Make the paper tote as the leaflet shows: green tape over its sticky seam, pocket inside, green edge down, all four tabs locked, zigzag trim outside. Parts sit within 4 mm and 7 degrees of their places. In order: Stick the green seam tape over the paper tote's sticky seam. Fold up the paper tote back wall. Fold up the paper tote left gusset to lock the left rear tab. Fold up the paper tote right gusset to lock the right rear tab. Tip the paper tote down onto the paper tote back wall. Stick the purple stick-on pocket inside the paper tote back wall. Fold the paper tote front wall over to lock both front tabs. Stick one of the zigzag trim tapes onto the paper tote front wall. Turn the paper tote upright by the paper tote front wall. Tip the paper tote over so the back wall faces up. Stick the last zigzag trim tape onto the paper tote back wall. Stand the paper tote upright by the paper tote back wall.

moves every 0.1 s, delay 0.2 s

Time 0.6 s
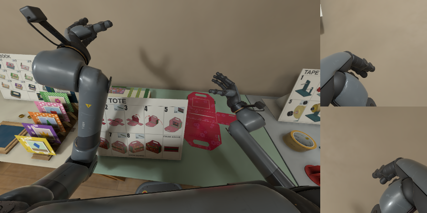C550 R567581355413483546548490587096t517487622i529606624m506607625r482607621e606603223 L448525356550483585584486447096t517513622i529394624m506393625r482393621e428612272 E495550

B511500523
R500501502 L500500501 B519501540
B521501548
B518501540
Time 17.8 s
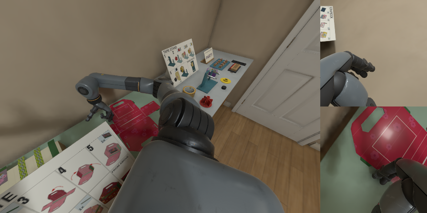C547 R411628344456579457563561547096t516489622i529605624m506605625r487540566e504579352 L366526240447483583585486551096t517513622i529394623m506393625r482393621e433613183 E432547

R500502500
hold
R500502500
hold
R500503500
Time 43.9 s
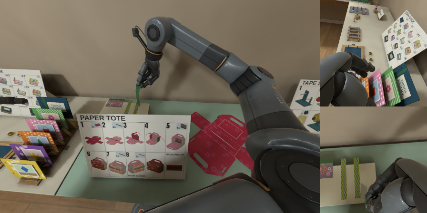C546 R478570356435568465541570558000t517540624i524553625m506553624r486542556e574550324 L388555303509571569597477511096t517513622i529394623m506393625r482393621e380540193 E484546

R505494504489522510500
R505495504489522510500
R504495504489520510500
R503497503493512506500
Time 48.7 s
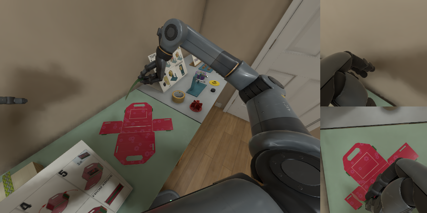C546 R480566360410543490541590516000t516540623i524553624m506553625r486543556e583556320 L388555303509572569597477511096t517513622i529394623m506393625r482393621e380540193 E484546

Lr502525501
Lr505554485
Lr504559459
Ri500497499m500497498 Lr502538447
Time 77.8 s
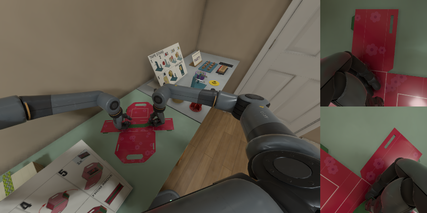C546 R486634348429570493571571499000t517539624i524553625m506554625r486543556e582572318 L452635349549571551549430551010t517468623i525439624m506443623r487460567e395544277 E484546

R498498501t500497500i500503500m500504500 Lm500479506
Rt500490499i501512500m500511499r500498504
Rt500491500i501514500m500512500r500497506 L500509500m500479506
R501500502t500495500i501510499m500510500r500497507 Lm500479505
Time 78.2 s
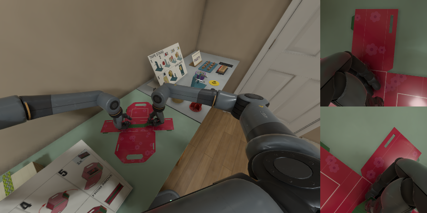C546 R485633347429570493571571499000t517538623i524554625m506555624r486543556e581572319 L452635350549571550549430552011t517468623i525439624m506442623r487460567e395544277 E484546

R504500502i500502500m500506500r500499506 Lm500478505
R506500502i500498500r500500504
R507501502m500501499 Lm500478505
R507500502m500499499r500500501
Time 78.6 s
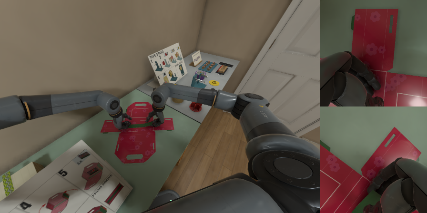C546 R485633347429570493570571499021t517530623i525567624m506567625r487540564e582572318 L452635350549571550549430552011t517468623i525439624m506441624r487460567e396544277 E484546

R508500502m500498500r500500501 Lm500477505
R508500502m500497501
R505501502m500497501
R503501502 L499510499m500477504
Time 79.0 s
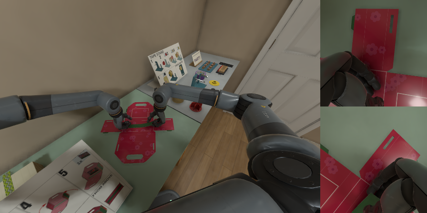C546 R488633347429570493571571499019t517530623i525564625m506567624r487540566e583571318 L453635350549571551549430551011t517468623i525439624m506441624r487460567e396544277 E484546

R502501502
R501501502
L498510499
hold
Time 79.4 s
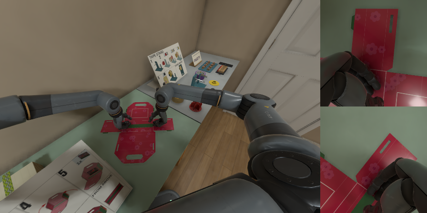C546 R490633347429570493571571499018t517530623i525564625m506564625r487540567e585571317 L452635350549571551549430551012t517468623i525439624m506440625r487460567e395544277 E484546

hold
R503497502t500498500i500502500m500502500
R507493502t500497500i500503500m500503500
R508487502
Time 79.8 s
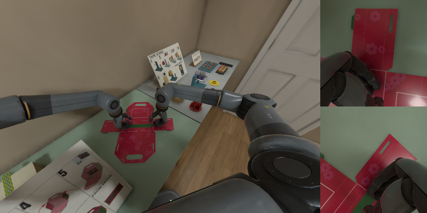C546 R490633347429570493571571499018t517530623i525564625m506564625r487540567e585571317 L452635350549571551549430551012t517468623i525439624m506439625r487460567e395544277 E484546

R505482501t500498500i500502500m500502500
R503478501t500498500i500502500m500502500 L498510499
R502477502
R501485502 L499510499
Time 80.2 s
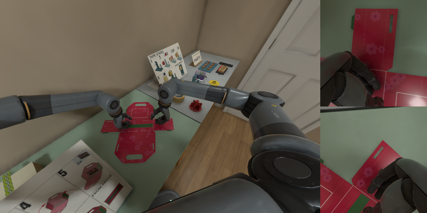C546 R493626348429570493571571499024t516527623i525567625m506567625r487540567e588568316 L452635350549571551549429551012t517468623i525439624m506439624r487460567e395544277 E484546

hold
hold
R499501501
hold
Rt500496501i500505501m500496497 Lm500478505
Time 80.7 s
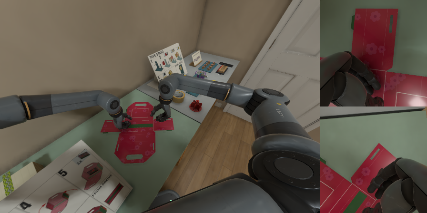C546 R494620348429570493571571499026t516526623i525568625m506569625r487540567e589565316 L453635350549571551549430551012t517468623i525439624m506439625r487460567e395544277 E484546

Rt500484502i502517502m500484486
Rt500472501i502526501m500476468
Rt501469498i503530498m500483463
Rt501477496m500492468 Lm500479504
Rm500498484
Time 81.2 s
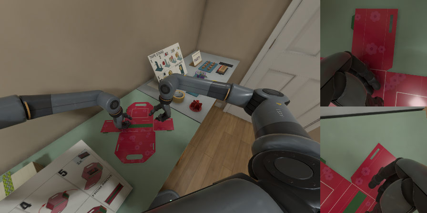C546 R494620348429570493571571499041t516510626i527585627m506551609r487540567e589565316 L453635350549571551549430551013t517468623i525439624m506439625r487460567e395544277 E484546

Rm500498493
Rm500500496
Lm500480504
hold
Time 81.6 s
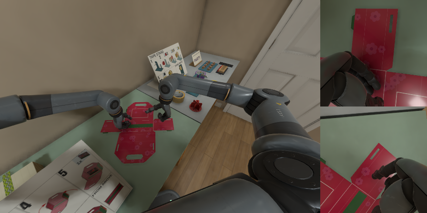C546 R494620348429570493571571499069t517488622i529604624m506543578r487540567e589565316 L453635350549571551549430551013t517468623i525439624m506439625r487460567e395544277 E484546

L498510499
Rt500504501i500499500
R491499511501493497500t500506502i500498501
R477497526504481494500i500499500
R467496535506474491500t500507501i500497500 Lm500481503
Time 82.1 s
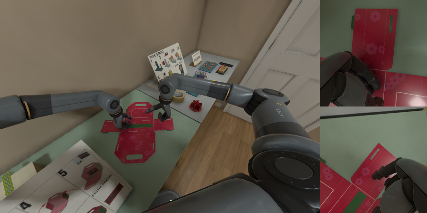C546 R493620348430571492571570500067t517489622i529601625m506544575r487540567e589565316 L452635350549571551549430551013t517468623i525439624m506438625r487460567e395544277 E484546

R464495536507473491500i500495500 L498510498
R466495536508473491500t499505500i499490500
R471497536508473491500t500504500i500496500
R475499535508473491500t500507497i500493496
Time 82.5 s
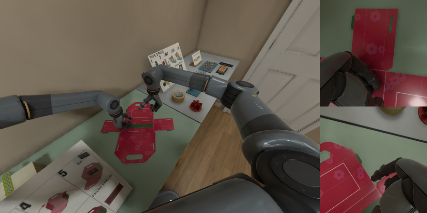C546 R480618361445580475572560534056t517497624i528596625m506544575r487540567e570563324 L453635350549571551549430551012t517468623i525439624m506439624r487460567e396544277 E484546

R478502533510474491500t500508496i500496497
R483505531512475492500t500506493i500494493 Lm500480505
R488508529514475493500t500505493i500495493
R492511528515475494500t500508488i499490488
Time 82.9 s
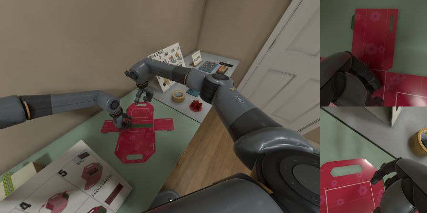C546 R471618375469590468559544568043t517506621i527588622m506544575r487540567e549558328 L453635350549571551549429551012t517468623i525439624m506440624r487460567e395544277 E484546

R495513528515475495500t500506497i500498500
R497514528515475495500t500504500i500497500m500500498r500500498
R498515526515475494500t500502497i500497496m500500501r500500501
R499516523514476495500t500507495i499491493m500500501r500500501
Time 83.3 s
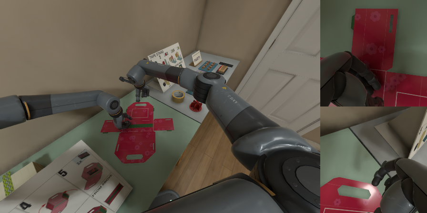C546 R468623387488597480531523592032t517514612i527580615m506544575r487540566e542557328 L453635350549571551549429551012t517468623i525439624m506439625r487460567e395544277 E484546

R499515519513479496500t500508495i499492495r500500501
R500520514509486497500t500508498i500494499
R500528509504494499500t500499499i500496499m500500499r500500499 Lm500481504
R500525505t500498500i500498500m500500499r500501500
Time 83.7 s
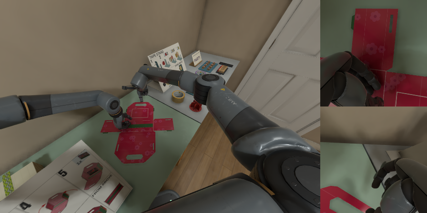C546 R468629397499600498499502600020t517521608i526571609m506544575r487540567e543558328 L452635350549571551549429551012t517468623i525439624m506439625r487460567e395544277 E484546

Rt500501500i500498500m500501500r500501500
R499503501m500500501r500500501
Rt500500499r500499500
Rt500502499i500497499m500500499r500500499
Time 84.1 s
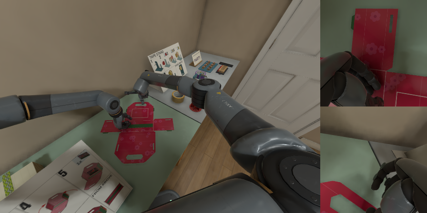C546 R469636398500600499497501600018t517522608i526568609m506544575r487541567e541562327 L453635350549571551549429551012t517468623i525439624m506439625r487460567e395544277 E484546

Rt500502500i500501500m500500499r500500499
Rt500501500i500499500
R499501501t500501501i500501501m500500501r500500501
hold
Ri500501500 Lm500482504
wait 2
R499502500
R500504499
R502505499
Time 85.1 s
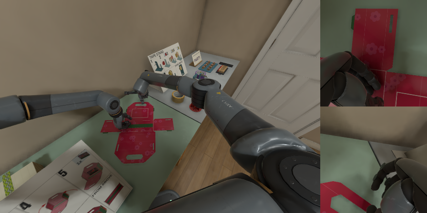C546 R468636398500600500497500600015t518525608i526568609m506544575r487541567e541562327 L452635350549571551549429551012t517468623i525439624m506439625r487460567e395544277 E484546

R502505499
R501506498
R501506498
R502506499
